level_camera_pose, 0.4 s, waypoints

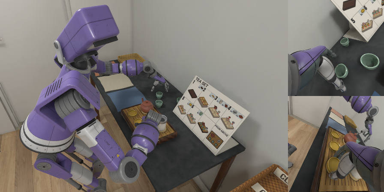R 36 818 780, 0 100 0, -15 0 99, 53, tips 15 11 125, 24 79 126, 6 80 125, -10 43 56. L 147 804 1196, 0 100 0, -99 0 -11, 96, tips 15 12 123, 24 -105 125, 6 -106 125, -10 -40 66. Base. Camera 1636, 2 59 81, 100 -3 0
R509704445500600500485500599053t500500500i500500500m500500500r500500500 L537701549500600500401500489096t500500500i500500500m500500500r500500500 B500500500

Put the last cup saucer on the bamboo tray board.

R509705445500600500485500599038t501513499i499495500m500493499 Lt500500501i500499500
